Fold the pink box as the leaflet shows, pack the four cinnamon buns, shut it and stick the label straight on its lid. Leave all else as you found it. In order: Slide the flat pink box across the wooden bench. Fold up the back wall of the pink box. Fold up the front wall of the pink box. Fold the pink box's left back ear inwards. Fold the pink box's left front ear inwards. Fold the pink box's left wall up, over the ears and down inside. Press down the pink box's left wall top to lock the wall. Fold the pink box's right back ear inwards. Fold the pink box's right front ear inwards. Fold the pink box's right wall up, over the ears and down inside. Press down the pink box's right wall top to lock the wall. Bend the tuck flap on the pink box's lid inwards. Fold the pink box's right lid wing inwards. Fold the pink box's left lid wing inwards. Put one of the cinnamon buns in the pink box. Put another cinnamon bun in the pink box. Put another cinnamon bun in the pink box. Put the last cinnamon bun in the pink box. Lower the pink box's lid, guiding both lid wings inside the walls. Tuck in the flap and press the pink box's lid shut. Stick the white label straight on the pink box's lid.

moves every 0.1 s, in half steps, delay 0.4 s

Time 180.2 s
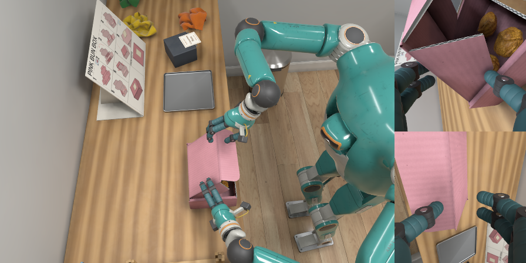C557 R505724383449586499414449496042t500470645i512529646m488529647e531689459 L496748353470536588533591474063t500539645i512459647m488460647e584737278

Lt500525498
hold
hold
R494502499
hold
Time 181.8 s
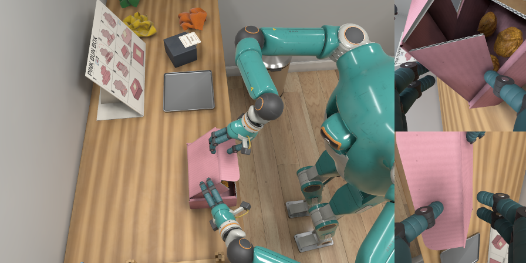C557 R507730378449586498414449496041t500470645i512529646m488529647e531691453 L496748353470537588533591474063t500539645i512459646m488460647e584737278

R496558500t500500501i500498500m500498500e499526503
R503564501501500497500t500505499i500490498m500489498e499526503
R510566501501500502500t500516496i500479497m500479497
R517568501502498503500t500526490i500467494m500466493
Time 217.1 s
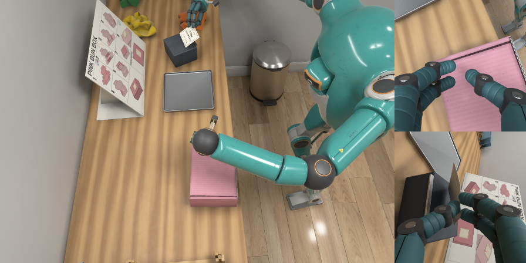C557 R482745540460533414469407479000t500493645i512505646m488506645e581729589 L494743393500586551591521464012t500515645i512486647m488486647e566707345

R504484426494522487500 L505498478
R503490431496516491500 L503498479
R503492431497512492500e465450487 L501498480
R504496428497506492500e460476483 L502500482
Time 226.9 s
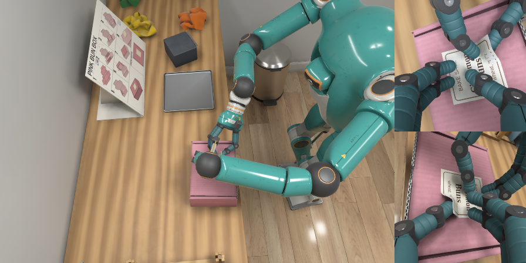C557 R504756390461559429412453508015t500484644i512516646m488517647e541743503 L494756383499586550591522465012t500515646i512486647m488486646e569712342

R514488517 Lt500503501
R515488524501498502500t500493501 L499508498
R516490528504498507500t500498500
R516496528507496510500t500506499 Lt500502500
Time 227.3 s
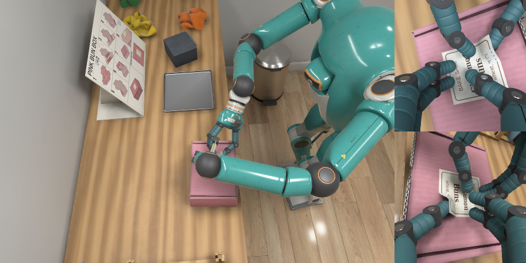C557 R504755391461559429412453508022t500480646i512519646m488519647e540742503 L494756383499586550591522465012t500515646i512486647m488486646e569712342

R513508520508496512500t500511498 L499506498t500501500
R509514511505496511500t500510498 L499508498
R503514505503498508500t500507498
R499512503
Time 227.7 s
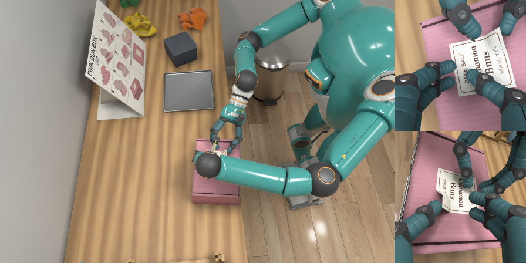C557 R507752395461559429413451507034t500468648i512519646m488519647e540743507 L494755383499586551591522465013t500516646i512486647m488486646e569712342

Lt500500501
hold
R500502500
L499510498
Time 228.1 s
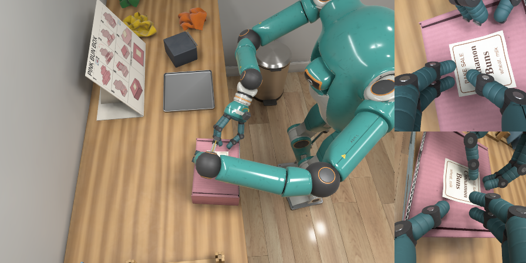C557 R509754399458558431417444503023t500478646i512519646m488519647e540744510 L495756383499586551591522465013t500516645i512486647m488486646e569712342

R499504498
R497510499 L499508498
R497516499
R498518501t500498501 Lt500501500
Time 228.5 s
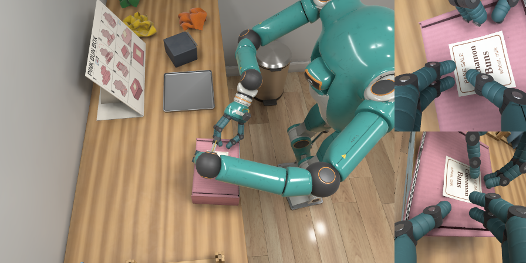C557 R509755399458559431417444503022t500480645i512519646m488519647e540744510 L495755383499586551591522465013t500516646i512486647m488486646e569712342

R496518500 L497508499t500501500
Rt500494502
Rt500493503 L497508499
Rt500491503
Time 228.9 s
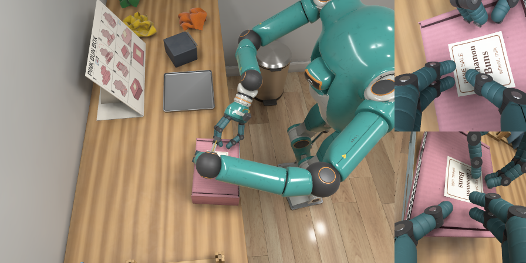C557 R510756398458558430417444503019t500483644i512519646m488519647e541745510 L495756383499586550591522465012t500515646i512486647m488486646e569712342

Rt500490504
Rt500489504 L501508494
R494518502t500488504 L506506487500502500500
R494520502504500500500t500488504 L504504481500504500500
Rt500487504 L499504479499506498500t500503502
Rt500485505 L485504488t500504502
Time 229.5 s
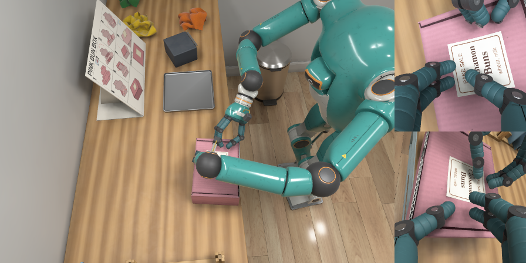C557 R510756398458558430417444503017t500485643i512519646m488519647e541745510 L495756383499586550591522465011t500515645i512486647m488486646e569712342

Rt500484505 L474506500500502500500
Rt500483505 L475508516t500503501
Rt500483505 L483510533
Rt500482505 L491512549t500496499
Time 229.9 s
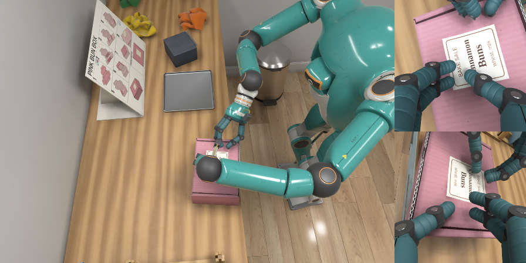C557 R510756398459558430417444503017t500485644i512519646m488519647e541745510 L495756380500586550590522462011t500514645i512486647m488486646e569712342

Rt500481505 L494510554t500494499
Rt500480505 L503508546t500492498
Rt500479505 L513506532t500490498
R496520500t500478505 L528502513
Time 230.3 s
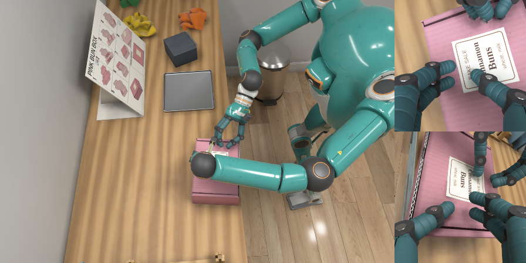C557 R510756398458558430417444503017t500484644i512519646m488519647e541745510 L493755382501587550590521462019t500522647i512486647m488486646e566711345

R496520500 L539502501t500497500
R496520500 L542502494t500501500
Rt500479504 L540504491t500502500
L529506482t500503500
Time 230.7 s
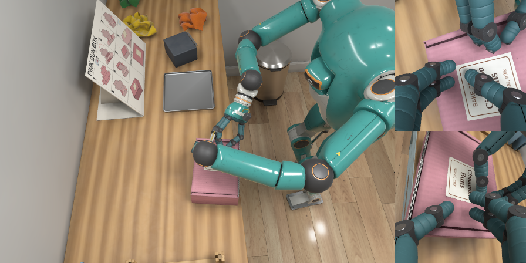C557 R510756399458558430417444503019t500483645i512519646m488519647e541745511 L495756392501587550590521462010t500513645i512486647m488486646e566713345

L513508468
L502510458t500503501
L496510453
L495508456m500501500
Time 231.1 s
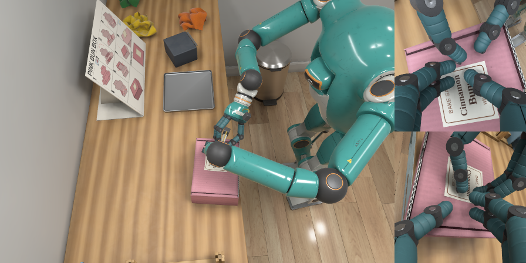C557 R509755399458558430417444503020t500482645i512519646m488519647e541745511 L504756391500586550590522462010t500513645i512486647m488486646e574714338

L496508464
Rt500481503 L496508476t500503501
L499508487m500502500
R497520499 Lt500503502
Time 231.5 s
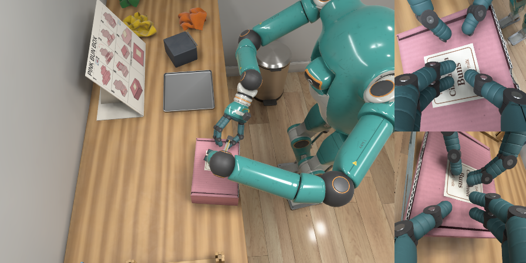C557 R509755399458558430417444503021t500481645i512519646m488519647e541745510 L504756383500586551590522462011t500514645i512486647m488485647e577713335

hold
Lt500504502
R497522499 L495510496
R493522500t500483504 L491510497
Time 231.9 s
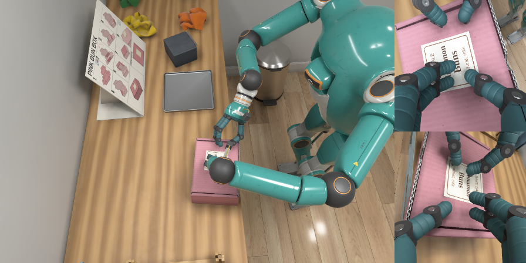C557 R509755399458558430417444503021t500481644i512519646m488519647e541745510 L504756379500586551590522462011t500514645i512486647m488485647e577713335

R484522501 L483510496
R474522500 L473510496t500504501m500499500
R464522500 L466512496
R461524499t500486503 L465512497t500502501
R464526500t500488503 L470512498
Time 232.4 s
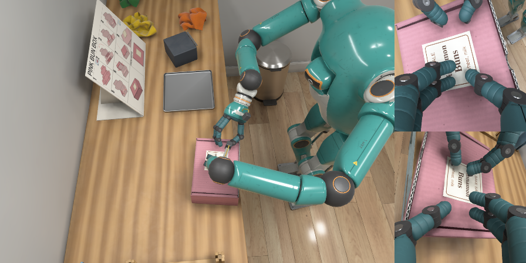C557 R509755399458558430417444503022t500480645i512519646m488519647e541745510 L504756379500586551590522462012t500515646i512486647m488487647e577713335

R469526501t500489503 L477512498
R478526502t500490503 L484512498t500500501
Rt500491503 Lt500499500
hold
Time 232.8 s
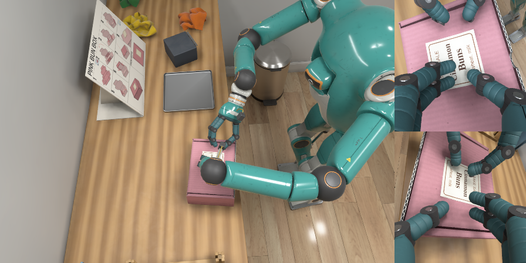C557 R504755398459558429417444502025t500477645i512519646m488519647e540743510 L498756379501586551590522462014t500517646i512486647m488486647e572713339

Rt500490503 L494512499
hold
Rt500490503
R489520502t500491503 L494510499
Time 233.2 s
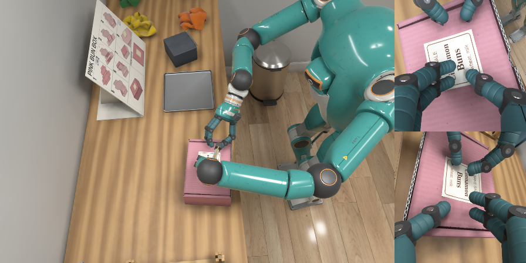C557 R502755398459558430417445503023t500479645i512519646m488519647e539742510 L496756378501586551590522462012t500515646i512486647m488486647e570713341

R491512504 L496506500
R493498507 L497500499
R496484512t500492503 L498494501
R505466526t500485501i500509500m500509500e489482519 L503490508
R519450540500502500500t500485499i500514500m500514500e488478534 L506490520
R528446558501504497500t500494498 L507496529t500499499
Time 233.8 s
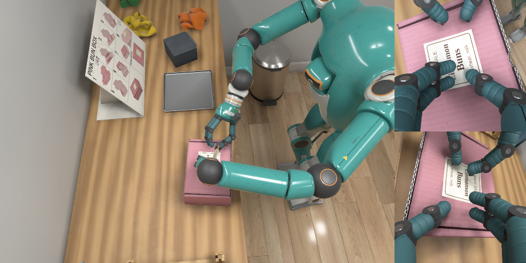C557 R502755398459558430417444502023t500479646i512519646m488519647e539742510 L496756378501586550590522462012t500515646i512486647m488486647e570713341

R533442569501504497500t500501498 L507500536
R535446573501504497500 L507504541499500498500
R534448571501504497500 L507504541
R529456560502502496500 L506508534
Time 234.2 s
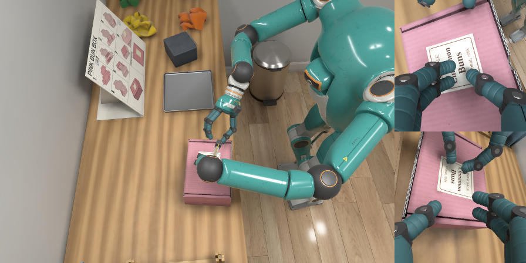C557 R503748404458559431417444503044t500464648i512526647m488526647e537739514 L497754380500586550590522462013t500516646i512486647m488486647e570713340

R522466545502502496500t500501500 L505512523
R513478527 L503514512
R506492513 L500512504
R500498504 L500508500
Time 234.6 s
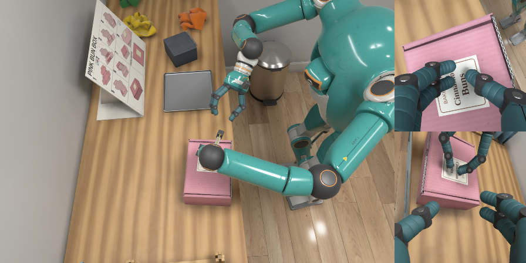C557 R510735419457560432416446505051t500465646i512533646m488533647e536735525 L498754388501587550590521462012t500515645i512486647m488486647e570713341

L500504500
L500504500
Lt500501501
hold
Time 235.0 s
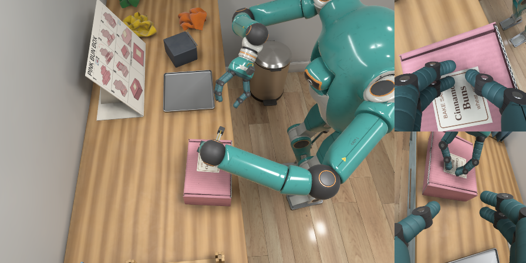C557 R514730426457561433416447506050t500466646i512533646m488533647e536733529 L499756392501587550590521462012t500515645i512486647m488486647e570714341

L500506500
hold
L500508500
L500510500
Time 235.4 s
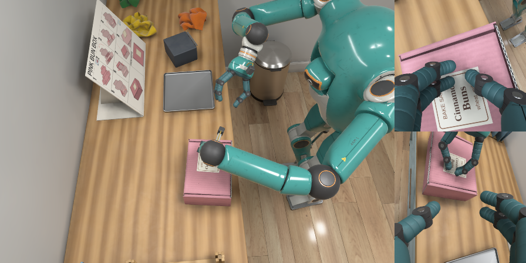C557 R514730426457561433415447506050t500466646i512533646m488533647e536733530 L499756392501587550590521462011t500515645i512486647m488486647e570715341

Lt500502501
hold
Lm500501500
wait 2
L500498500t500503501
L500492500
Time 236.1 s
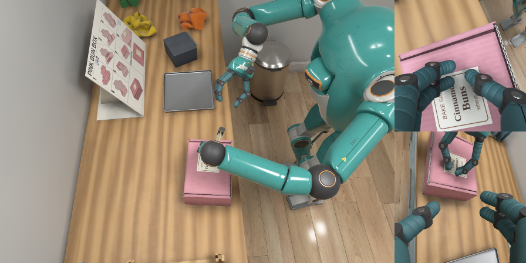C557 R514730426457561433415447506050t500466646i512533646m488533647e536733529 L499756392501587550590521462011t500514645i512486647m488486647e570715341

L499478498500502500500
L498464494t500504500i500495500m500496500
L500456471t500511499i500487500m500487500
L500454445t500517499i500481500m500481500
L499452422i500485500m500485500
L501452409
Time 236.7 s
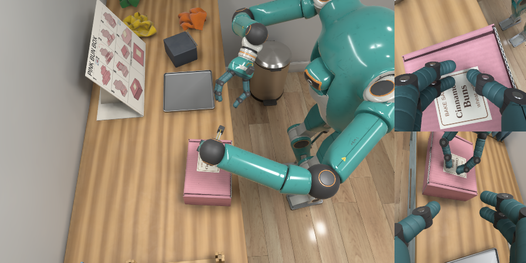C557 R514730426457561433415447506050t500466646i512533646m488533647e536733529 L499753391501587550590521461014t500517646i512486647m488486646e570714341

L503450405
L502450403
L500450405
L500452407500502500500
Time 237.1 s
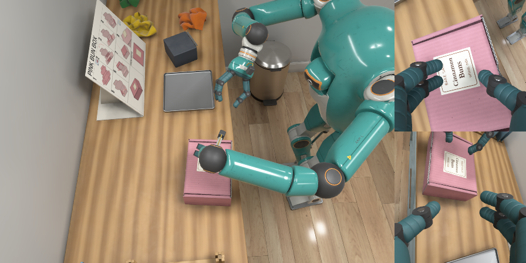C557 R514730426457561433415447506050t500466646i512533646m488533647e536733529 L499742378501587550590521461047t500533645i512469647m488469647e571709340

L500462426
L501474450500500500500
L500488474
hold
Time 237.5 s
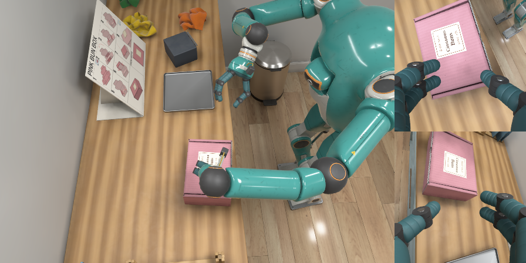C557 R514730426457561433415447506050t500466646i512533646m488533647e536733529 L499731357501586550590521461050t500534645i512467647m488467647e570701340

hold
hold
hold
hold
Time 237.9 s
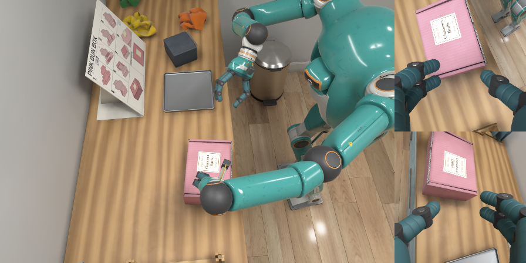C557 R514730426457561433415447506050t500466646i512533646m488533647e536733529 L499726348501586551589522461050t500534645i512467647m488467647e566695345

hold
L500500500
hold
hold
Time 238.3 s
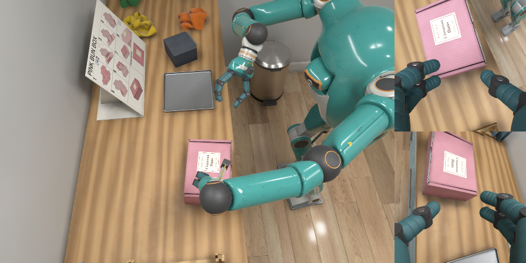C557 R514730426457561433415447506050t500466646i512533646m488533647e536733529 L499727348501586550589521461050t500534645i512467647m488467647e566695345

hold
hold
hold
hold
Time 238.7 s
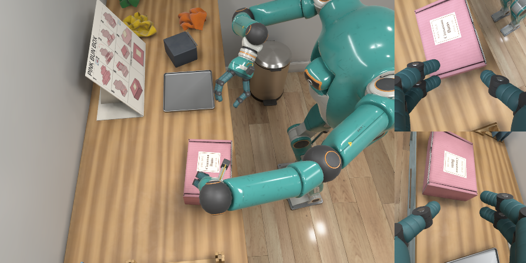C557 R514730426457561433415447506050t500466646i512533646m488533647e536733529 L499727348501586550590521461050t500534645i512467647m488467647e566695345

done
